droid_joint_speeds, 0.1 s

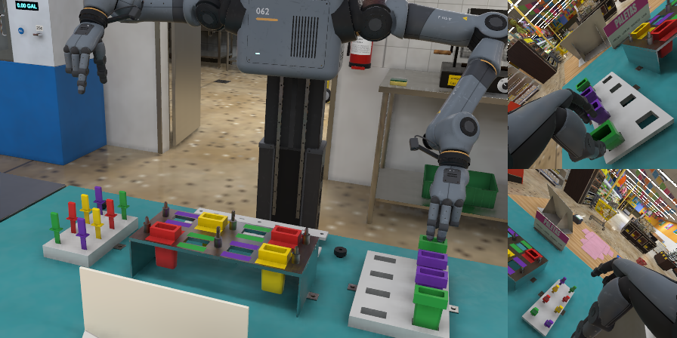R joints -33 83 35 134 70 -64 35, 462 -392 370, 0 0 -100, 100 0 0, 71, tips 17 -13 122, 29 105 124, 6 44 75, -13 40 67. L joints -13 89 -30 116 28 -24 57, 458 412 124, 0 1 -100, -100 8 0, 45, tips 17 -16 124, 26 -78 125, 6 -77 125, -13 -40 66. Torso joints 841. Base. Camera 1538 260 622, -91 -22 -35, -25 97 4

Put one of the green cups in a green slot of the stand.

[0.00, -0.01, 0.01, 0.01, 0.00, -0.01, 0.00, 0.26, 0.000, 0.000, 0.000, 0.000, 0.000, 0.000, 0.000, 0.000, 0.000, 0.000, 0.000, 0.000, 0.01, -0.18, -0.06, -0.10, -0.12, 0.00, -0.05, 0.53, 0.000, 0.000, 0.000, 0.000, 0.000, 0.000, 0.000, 0.000, 0.000, 0.000, 0.000, 0.000, 0.000, 0.000, 0.000, 0.00]
